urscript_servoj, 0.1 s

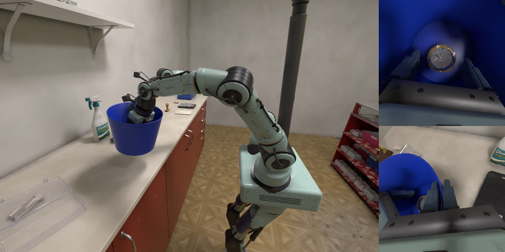R joints -11 48 41 55 130 -45 11, 601 119 254, 59 50 -63, 58 -81 -9, 12. L joints 8 22 17 80 -26 50 173, 536 197 170, 43 -14 -89, -33 -94 -2, 88. Torso joints 328. Camera 154 785 486, 22 -90 -39, -97 -24 1
servoj([-0.1968, 0.8366, 0.7163, 0.9595, 2.2624, -0.7854, 0.1893]) # right
rq_move(223) # right
servoj([0.1344, 0.3906, 0.3053, 1.4048, -0.4475, 0.8773, 3.0196]) # left
rq_move(16) # left
set_torso([0.328])

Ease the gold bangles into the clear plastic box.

servoj([-0.1943, 0.8363, 0.7196, 0.9594, 2.2666, -0.7855, 0.1892]) # right
rq_move(255) # right
servoj([0.1338, 0.4126, 0.2940, 1.4222, -0.4576, 0.8385, 3.0281]) # left
